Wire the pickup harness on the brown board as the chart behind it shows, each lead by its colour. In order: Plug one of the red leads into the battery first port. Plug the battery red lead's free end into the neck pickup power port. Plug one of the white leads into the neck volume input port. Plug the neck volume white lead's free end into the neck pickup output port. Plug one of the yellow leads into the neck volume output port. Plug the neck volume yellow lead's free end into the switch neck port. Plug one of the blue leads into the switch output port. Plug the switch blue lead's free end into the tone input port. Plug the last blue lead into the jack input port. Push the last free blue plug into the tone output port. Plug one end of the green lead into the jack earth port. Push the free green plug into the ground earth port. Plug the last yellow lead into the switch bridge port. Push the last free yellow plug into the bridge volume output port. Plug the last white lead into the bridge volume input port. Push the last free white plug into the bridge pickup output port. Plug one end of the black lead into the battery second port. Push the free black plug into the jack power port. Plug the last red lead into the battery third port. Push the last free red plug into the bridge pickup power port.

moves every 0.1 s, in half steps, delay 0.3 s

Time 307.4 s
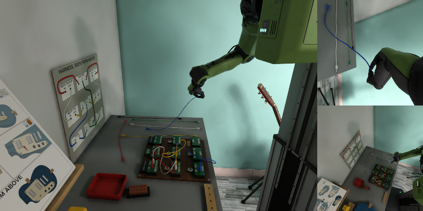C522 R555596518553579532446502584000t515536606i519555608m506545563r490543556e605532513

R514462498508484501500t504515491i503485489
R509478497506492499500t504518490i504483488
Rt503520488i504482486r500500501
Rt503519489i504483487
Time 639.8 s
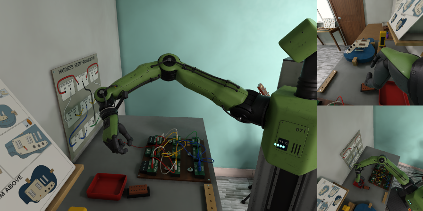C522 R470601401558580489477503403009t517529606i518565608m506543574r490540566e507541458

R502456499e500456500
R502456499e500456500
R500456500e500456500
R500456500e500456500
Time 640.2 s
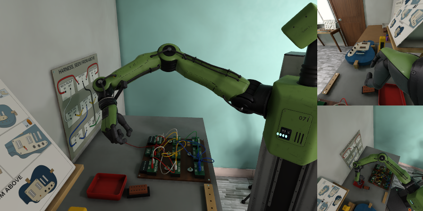C522 R470590401558580489477503403009t517529606i518565608m506543574r490540566e507529458

R501456502e500456500
R503454500e500456500
R502454499e500456500
R500456500e500458500
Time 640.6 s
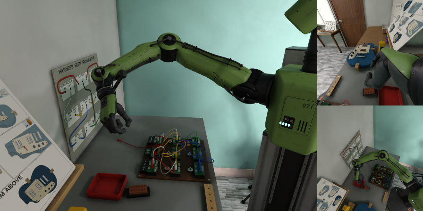C522 R470581401558580489477503403009t517529606i518565608m506543574r490540566e507522458

R500456500e500458500
R500458500e500458500
R502458499e500458500
R503458500e500458500
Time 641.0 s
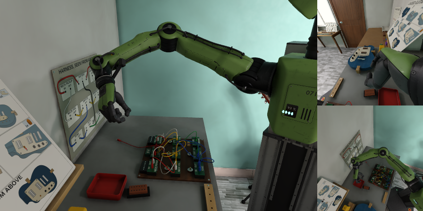C522 R470571401558580489477503403009t517529606i518565608m506543574r490540566e507512458

R501458502e500458500
R500460500e500458500
R500466500e500460500
R502474499e500470500
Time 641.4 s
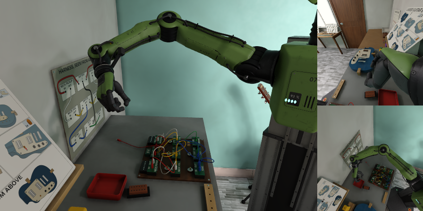C522 R470562401558580489477503403009t517529606i518565608m506543574r490540566e507502458

R502484499e500482500
hold
hold
hold
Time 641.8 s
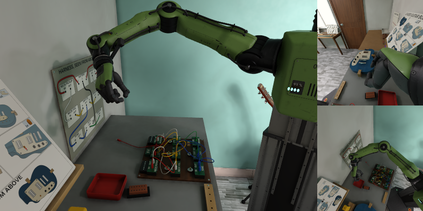C522 R470555401558581489477503403009t517529606i518565608m506543574r490540566e507494458

hold
R487520519494502505500
R473546539488504510500
R465562554486508515500
R460566561487510519500
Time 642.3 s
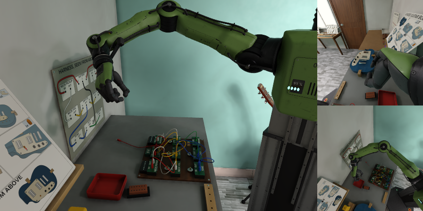C522 R469555401558581488477503403009t517529606i518565608m506543574r490540566e506495460

R461568562488510523500
R464566563491510523500
R467564566494512524500
R468566567495512525500
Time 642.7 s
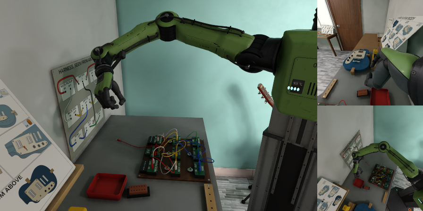C522 R462568412549585478472491404009t517529606i518565608m506543574r490540566e506504466

R469564569499514527500
R471562570502514527500
R472562572504514526500
R473562573507514526500
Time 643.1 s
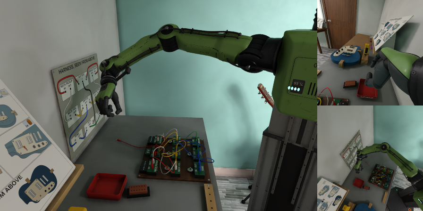C522 R454583426530590469467480408009t517529606i518565608m506543574r490540566e509515474

R474558575509514526500
R477556575512514526500
R481556577515514527500
R483554578517514525500
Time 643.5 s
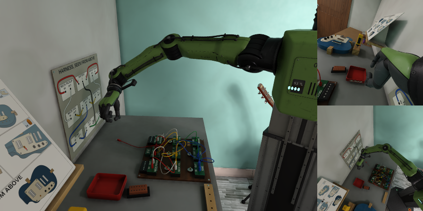C522 R446598444505595470461474412009t517529606i518565608m506543574r490540566e514527482

R486554578519514526500
R487552580521514524500
R488548581524514522500
R492546580525514520500
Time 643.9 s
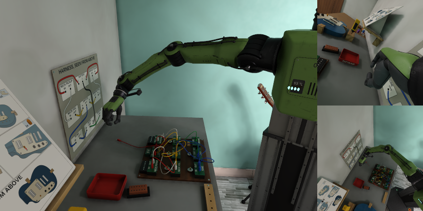C522 R442609460486597479457475413009t517529606i518565608m506543574r490540566e518533486

R497544576525512520500
R497538571524512519500
R498528559522510513500
R501522544518508508500
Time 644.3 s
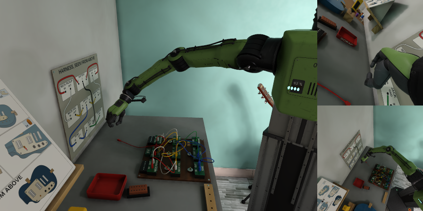C522 R439620479469595498452483414009t517529606i518565608m506543574r490540566e523540489

R502512524510504505500
hold
R500500500
R499500498
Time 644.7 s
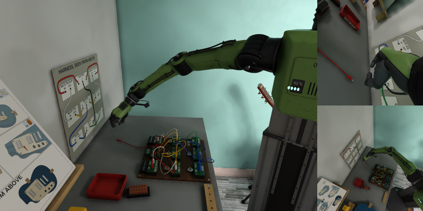C522 R439627493459590516447491416009t517529606i518565608m506543574r490540566e526544491

R500502500501500502500t500499500i500501500
R498514507503502510500
R496528514506504519500
R498544513508506522500
R500554506511506522500
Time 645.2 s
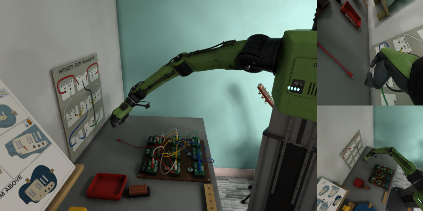C522 R438628494457589518447491416010t517529606i518565608m506543574r490540566e527547491

R500556497513504518500
R501552489512504514500
R502548487509504511500
R502544487506504510500
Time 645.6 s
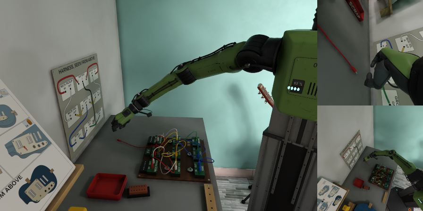C522 R438636496446581524445489417011t517529606i518566608m506543574r490540566e531557490

R499534493505502509500
R500526497505502506500
R502518499504502505500
R502512499503500503500
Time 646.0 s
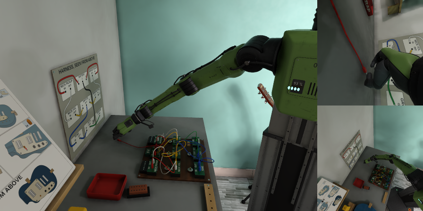C522 R438647494440574531444489418011t517528606i518566608m506543574r490540566e534569484

R502508499501500502500
Rt502499501
R500506500t503499502
Rt504499502
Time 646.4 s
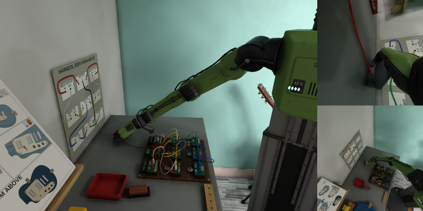C522 R438651494437570534444490418010t516529605i518566608m506543574r490540566e533574480

hold
R498504501t505498502
Rt503503502i500496500
R497504500t502504501i500495500
R497504500498500501500i501495500
Ri501495500
Rt502502501i501495500
